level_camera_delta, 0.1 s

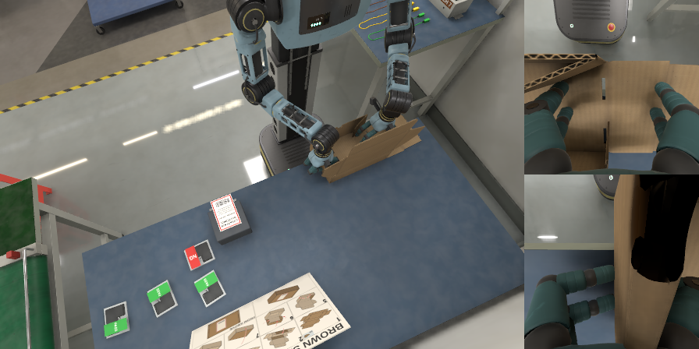R 149 1013 461, 1 100 0, 92 -1 39, 3, tips 19 -2 107, 19 18 107, -19 18 106, -19 -2 106. L 371 986 593, -5 99 10, 92 0 39, 104, tips 19 60 131, 19 -60 131, -19 -60 131, -19 60 131. Base. Camera 1811, -6 92 40, 100 7 0

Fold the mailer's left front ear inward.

R503508502500500502497t500507495i500492495m500492496r500509493 L498500501500500501503i500498499m500500500r500500500 B500500500
